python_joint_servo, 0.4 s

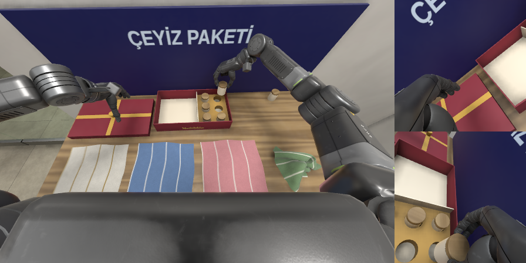R joints 71 27 -64 60 91 -67 -43, 600 -129 150, -1 0 -100, 39 92 0, 38, tips 14 19 124, 24 72 125, 6 72 125, -10 43 56, -22 42 51. L joints 113 77 -117 132 57 -63 64, 401 293 212, 0 0 -100, -100 0 0, 96, tips 15 12 123, 21 -106 124, 4 -106 125, -13 -107 122, -28 -104 102. Torso joints 340. Base. Head 0 60. Camera 65 1 614, 49 0 -87, 0 -100 0
right.servo_j([1.237, 0.477, -1.119, 1.053, 1.594, -1.168, -0.753])
right.gripper.move(0.038)
right.move_thumb(0.014, 0.019, 0.124)
right.move_index(0.024, 0.072, 0.125)
right.move_middle(0.006, 0.072, 0.125)
right.move_ring(-0.010, 0.043, 0.056)
right.move_little(-0.022, 0.042, 0.051)
left.servo_j([1.974, 1.340, -2.049, 2.304, 0.989, -1.099, 1.123])
left.gripper.move(0.096)
left.move_thumb(0.015, 0.012, 0.123)
left.move_index(0.021, -0.106, 0.124)
left.move_middle(0.004, -0.106, 0.125)
left.move_ring(-0.013, -0.107, 0.122)
left.move_little(-0.028, -0.104, 0.102)
torso.move(0.340)
base.move(0.000, 0.000, 0.000)
head.move(0.000, 1.046)

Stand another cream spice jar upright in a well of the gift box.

right.servo_j([1.198, 0.396, -1.114, 0.921, 1.585, -1.125, -0.858])
right.gripper.move(0.023)
right.move_thumb(0.015, 0.036, 0.120)
right.move_index(0.023, 0.063, 0.123)
right.move_middle(0.006, 0.063, 0.123)
right.move_little(-0.021, 0.041, 0.052)
left.servo_j([1.975, 1.342, -2.049, 2.305, 0.989, -1.099, 1.123])
